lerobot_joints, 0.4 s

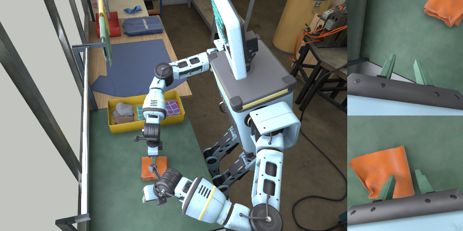R joints 105 0 -106 74 87 -69 83, 485 65 29, 2 6 -100, -13 -99 -6, 48. L joints 95 67 -73 108 78 -72 -43, 528 337 163, 34 -16 -93, -94 -13 -32, 44. Torso joints 445. Base. Camera 522 714 1086, -14 -65 -75, -98 19 2
{"right_j1.pos": 104.8, "right_j2.pos": 0.1, "right_j3.pos": -106.1, "right_j4.pos": 74.3, "right_j5.pos": 87.0, "right_j6.pos": -69.1, "right_j7.pos": 83.4, "right_grip.pos": 44, "left_j1.pos": 94.8, "left_j2.pos": 67.0, "left_j3.pos": -73.0, "left_j4.pos": 108.4, "left_j5.pos": 78.3, "left_j6.pos": -71.7, "left_j7.pos": -43.0, "left_grip.pos": 40, "t1.pos": 445.0, "forward.pos": 0.0, "left.pos": 0.0, "turn_left.pos": 0.0}

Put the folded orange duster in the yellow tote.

{"right_j1.pos": 104.2, "right_j2.pos": -0.1, "right_j3.pos": -106.3, "right_j4.pos": 73.9, "right_j5.pos": 86.5, "right_j6.pos": -68.7, "right_j7.pos": 83.3, "right_grip.pos": 44, "left_j1.pos": 94.8, "left_j2.pos": 67.0, "left_j3.pos": -73.0, "left_j4.pos": 108.4, "left_j5.pos": 78.3, "left_j6.pos": -71.7, "left_j7.pos": -43.0, "left_grip.pos": 40, "t1.pos": 445.0, "forward.pos": 0.0, "left.pos": 0.1, "turn_left.pos": 0.0}
